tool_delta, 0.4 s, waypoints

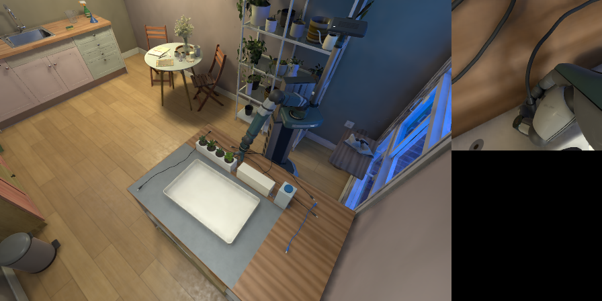R 73 1310 977, -83 55 1, 50 77 -40, 0, tips 21 39 106, 19 48 108, 6 45 63. Base. Camera 2159, 1 77 63, 100 -2 0

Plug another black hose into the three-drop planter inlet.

R501498494501500500501t500518490i504486487m500500501 B500500500
